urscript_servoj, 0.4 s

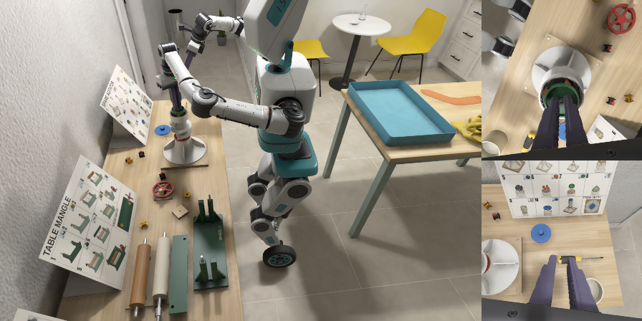R joints 113 63 -85 115 -92 96 59, 480 -301 1109, 44 -6 -90, -14 -99 0, 19. L joints 102 -3 -79 60 -85 104 -167, 497 -45 1057, 0 0 -100, 77 63 0, 9. Torso joints 349. Base. Camera 269 1071 1791, -4 -72 -69, -100 5 1
servoj([1.9801, 1.1036, -1.4787, 2.0094, -1.6039, 1.6744, 1.0269]) # right
rq_move(218) # right
servoj([1.7717, -0.0464, -1.3829, 1.0426, -1.4865, 1.8209, -2.9071]) # left
rq_move(236) # left
set_torso([0.349])
set_base([0.000, 0.000, 0.0000])

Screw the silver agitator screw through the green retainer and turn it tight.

servoj([1.7719, -0.0465, -1.3834, 1.0423, -1.4860, 1.8207, -2.9058]) # left
rq_move(206) # left
set_base([0.000, 0.000, -0.0004])
